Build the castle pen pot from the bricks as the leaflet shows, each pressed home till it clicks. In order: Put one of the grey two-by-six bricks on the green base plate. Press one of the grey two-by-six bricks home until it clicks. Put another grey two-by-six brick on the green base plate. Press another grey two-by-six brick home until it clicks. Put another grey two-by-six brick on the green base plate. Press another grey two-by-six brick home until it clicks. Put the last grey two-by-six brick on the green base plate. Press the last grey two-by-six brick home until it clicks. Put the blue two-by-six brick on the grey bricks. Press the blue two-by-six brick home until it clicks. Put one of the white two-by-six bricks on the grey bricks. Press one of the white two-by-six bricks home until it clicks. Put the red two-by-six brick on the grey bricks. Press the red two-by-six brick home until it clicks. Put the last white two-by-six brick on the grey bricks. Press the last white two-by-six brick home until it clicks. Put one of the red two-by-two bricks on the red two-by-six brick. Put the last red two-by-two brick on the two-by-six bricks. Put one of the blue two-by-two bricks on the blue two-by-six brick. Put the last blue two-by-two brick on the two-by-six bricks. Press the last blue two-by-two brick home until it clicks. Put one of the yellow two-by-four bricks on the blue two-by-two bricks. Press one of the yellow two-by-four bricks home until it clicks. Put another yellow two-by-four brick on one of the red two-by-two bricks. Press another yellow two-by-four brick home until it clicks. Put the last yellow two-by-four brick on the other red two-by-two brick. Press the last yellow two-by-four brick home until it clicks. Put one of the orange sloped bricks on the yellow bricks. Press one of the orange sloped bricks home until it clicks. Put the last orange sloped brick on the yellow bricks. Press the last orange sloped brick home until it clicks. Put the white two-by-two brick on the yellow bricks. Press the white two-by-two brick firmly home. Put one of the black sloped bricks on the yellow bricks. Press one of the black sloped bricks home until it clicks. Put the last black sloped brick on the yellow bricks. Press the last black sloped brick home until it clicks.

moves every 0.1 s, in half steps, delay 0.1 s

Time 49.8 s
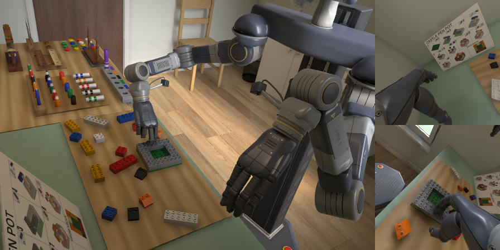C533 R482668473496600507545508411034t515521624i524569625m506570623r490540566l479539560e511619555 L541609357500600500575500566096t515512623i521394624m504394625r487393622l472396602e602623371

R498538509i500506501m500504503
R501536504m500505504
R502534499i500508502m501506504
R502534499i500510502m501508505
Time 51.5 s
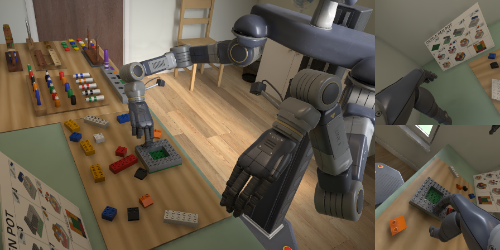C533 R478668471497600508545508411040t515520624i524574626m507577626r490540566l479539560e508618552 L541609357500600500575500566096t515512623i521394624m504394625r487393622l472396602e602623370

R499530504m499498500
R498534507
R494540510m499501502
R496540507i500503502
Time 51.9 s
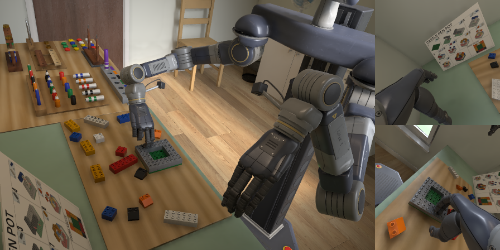C533 R479670471498600505545506411035t515520624i523570623m506572624r490540566l479539560e508620551 L541609357500600500575500566096t515512623i521394624m504394625r487393622l472396602e602623370

R499540504m499503503
R497538505i501506503m499505503
R496538507i501509504m500507504
Ri501511503m500509504
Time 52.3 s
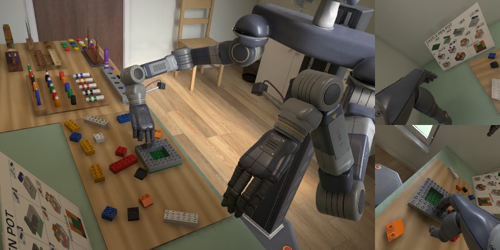C533 R479670470498600505545505411032t515521624i523567624m506568624r490540566l479539560e508620551 L541610357500600500575500566096t515512623i521394624m504394625r487393622l472396602e602623371

Ri502512503m500510504
R494536510i502513503m500511504
R492512517i502515503m500512504e497488505
R486484525t500497500i502518503m500515504e495474512
R480472541504498501500t500496500i501516501m499512502e501474516
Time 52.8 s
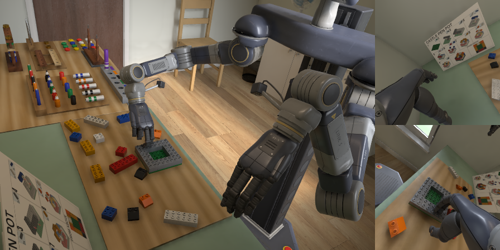C533 R478668473498600507545508411045t515520624i525580627m506580627r490540566l479539560e508618552 L540610357500600500575500566096t515512623i521394624m504394625r487393622l472396602e602623370

R477466558500494500500i500502499
R470474579498492501500i499493499m500497499
R462484594496490499500i499492499m501493498
R456494600495490497500i499495499m501493498e509484518
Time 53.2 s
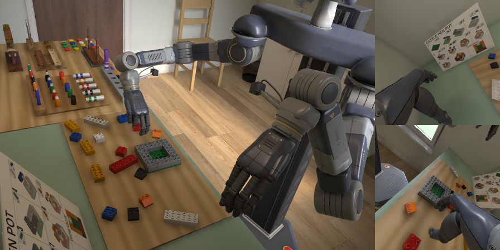C533 R470663489498600505550505414048t515517624i524579626m506581627r490540566l479539560e511615558 L541609357500600500575500566096t515512623i521394624m504394625r487393622l472396602e602623370

R456500600495490497500m500496499e501480512
R458506595497490497500i500499500e497484503
R462510588497490497500m500499500e491486496
R472516568498492499500
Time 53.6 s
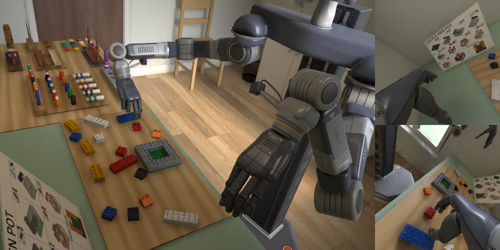C533 R460664510500600501557501418045t515517624i524577625m506577625r490540566l479539560e511611559 L540609357500600500575500566096t515512623i521394624m504394625r487393622l472396602e602623370

R482518547
R492512523500498500500
R498504507
hold
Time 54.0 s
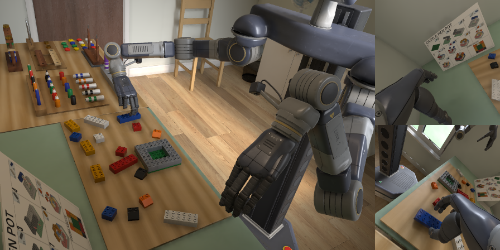C533 R458667516501600500559499419045t515517624i524577625m506577625r490540566l479539560e510611558 L540609357500600500575500566096t515512623i521394624m504394625r487393622l472396602e602623370

hold
hold
hold
R504508499
R504518499501502502500
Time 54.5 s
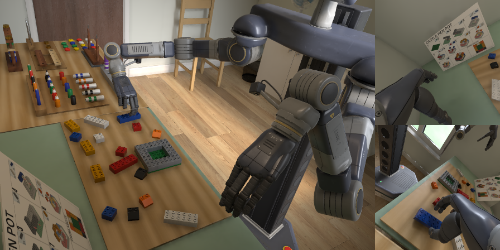C533 R458667516501600500559500419045t515517624i524577625m506577625r490540566l479539560e510611558 L540609357500600500575500566096t515512623i521394624m504394625r487393622l472396602e602623370

R504526499
R504528499t500504500i500496500m500495500
R502522499i500495500
R502512499t500508500i500492500m500491500
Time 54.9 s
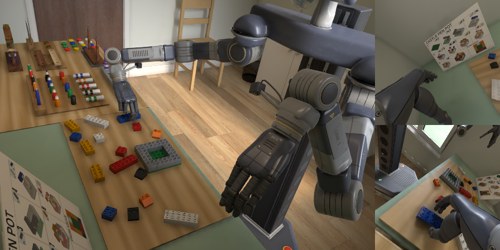C533 R458673516500600500558500418039t515519624i524574625m506573625r490540566l479539560e511614557 L540610357500600500575500566096t515512623i521394624m504394625r487393622l472396602e602623370

R504506499t500510500i500495500m500495500
Ri500495500m500494500
Rt500498500i500495500m500498500
R503492497t501510497i499494498m500493497r500500499l500500499
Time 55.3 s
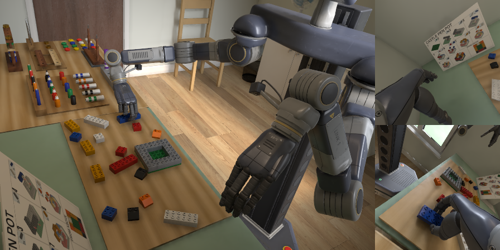C533 R458674516500600500558500418029t514524625i524568626m507568626r490540566l479539560e511615557 L540610357500600500575500566096t515512623i521394624m504394625r487393622l472396602e602623370

R513466488500502500500t503524493i498489497m499488495r500500497l500500497e505488511
R527440471501508502500t504534487i498486495m499485493l501500497e515484523
R551442444501516502500t504533487r500500497e531498529
R571456420500526500500t504533487i498484495m499484494r500500497l501501497e539512528
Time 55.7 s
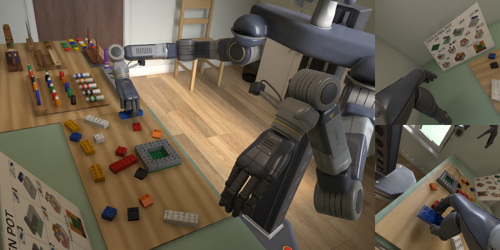C533 R463665509499600501553501415026t515526624i523567625m506567625r491540563l479539557e515613562 L540610357500600500575500566096t515512623i521394624m504394625r487393622l472396602e602623371

R580468409498534501500t503532488e542522523
R582476406498540501500t503531489r499500497l500500498e543526519
R581484404498550501500t502528490i499485495m500485494r499500497l500500498e542526515
R580488407500560500500t502525491i499487496m500487495l500500498e537522512
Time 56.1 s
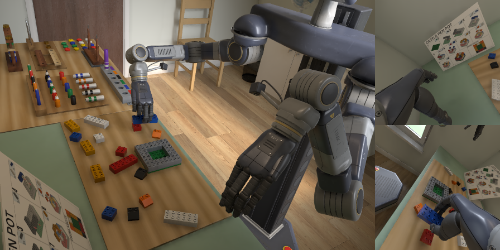C533 R481660489499600501524502403026t515526624i523567625m506567625r490540560l479540554e524618567 L540610357500600500575500566096t515512623i521394624m504394625r487393622l472396602e602623371

R575490414500568500500t502523493i499488497m500488496r500501497l500501498e529520508
R571494420498572501500t501521494i499489497m500489496e524542491
R561496431496574499500t501520494i499490497l500501499e520560474
R550498442496576501500t501519494m500490496r500501499l500501499e506560461
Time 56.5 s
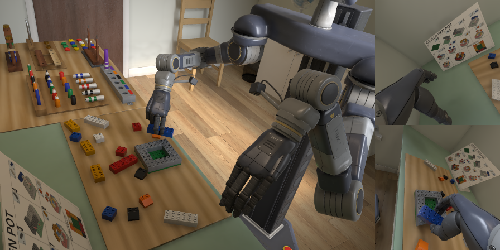C533 R496659471500600501472501404026t515526624i523567625m506567625r490541557l479541552e530626565 L540610357500600500575500566096t515512623i521394624m504394625r487393622l472396602e602623370

R542502451498580501500t501520494e490562443
R536502457498584501500t502523493i499489497m499488495r500502499
R526504468498578501500t502526492i499488497m499487495e468554416
R519508478501562502500t502527491i499487496e469538426
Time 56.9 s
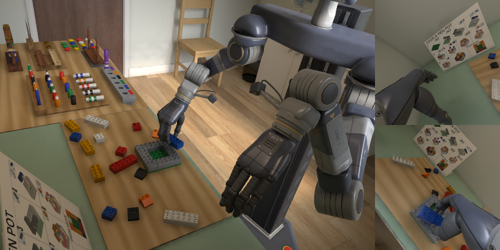C533 R504659461500600500423500437026t515526624i524567625m506567625r490543556l478542551e526640550 L540610357500600500575500566096t515512623i521394624m504394625r487393622l472396602e602623371

R511508488501540502500e481526447
R506504498500518500500
hold
Rt503526492i498488497
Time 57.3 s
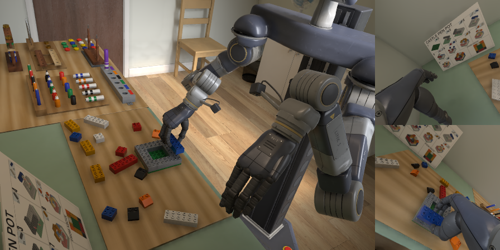C533 R505660460500600500412500452026t514526624i524566625m506567625r490543556l478542551e524643544 L540610357500600500575500566096t515512623i521394624m504394625r487393622l472396602e602623370

hold
R500500500t503525492
R500502500t502523493i499489497m499488496
R499514502m499489496
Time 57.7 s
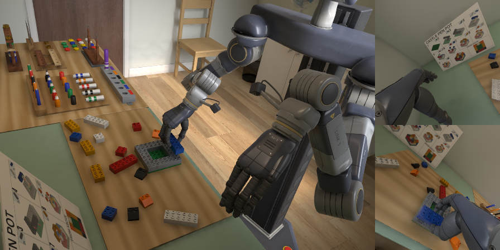C533 R505661460500600500413500451026t515526624i524567625m506567625r490543556l478542551e524643544 L540610357500600500575500566096t515512623i521394624m504394625r487393622l472396602e602623370

R497526503499500498500t502522494
R499528502t502521494i498490497
R502526501m500489496
R502514499498500501500
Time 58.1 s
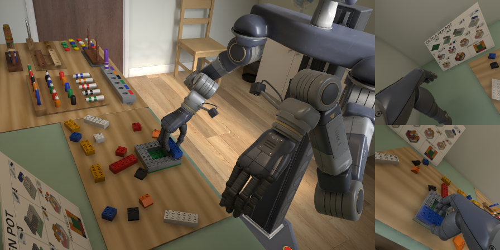C533 R505667460501600500413501451026t515525624i523567625m506567625r490543556l478542551e527643547 L540610357500600500575500566096t515512623i521394624m504394625r487393622l472396602e602623371

R499504498
R500500500t502523493
R499500502
R501500504
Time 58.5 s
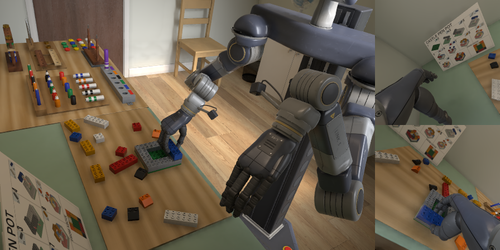C533 R505667460501600499413501451026t515525624i523567625m507566625r490543556l478542551e528643547 L540610357500600500575500566096t515512623i521394624m504394625r487393622l472396602e602623371

R504502505
R505504503
R504504501
Rt502523493i499488497m499488496
hold
